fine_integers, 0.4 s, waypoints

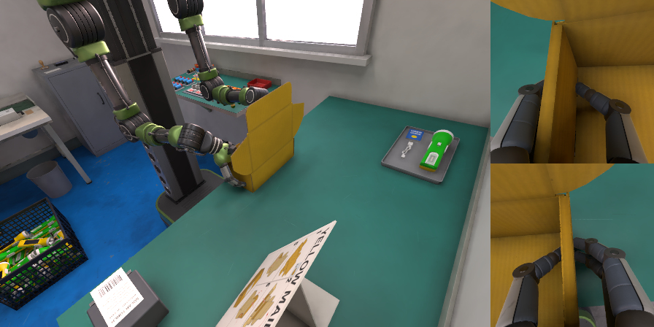R 628 -112 29, 64 -3 -77, -1 -100 3, 5, tips 0 -14 143, 12 8 146, -12 8 145. L 632 134 20, 65 19 -74, -2 -96 -27, 3, tips 0 12 142, 12 -11 147, -12 -7 145. Base. Camera 1082 -510 602, -57 53 -63, 74 66 -12
62759,-11248,2912,29233,-11,10580,481,0,-1359,14307,1151,839,14561,-1152,826,14503,63200,13435,1967,-27104,1702,-9956,343,0,1151,14225,1152,-1085,14674,-1151,-720,14481,0,0,0

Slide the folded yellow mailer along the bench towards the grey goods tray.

62720,-10984,636,28938,-107,11011,0,0,-971,14214,1152,239,14261,-1152,434,14303,63060,13345,1290,-27068,1723,-9969,0,0,-462,13433,1151,1132,13632,-1151,747,13775,2,-15,1
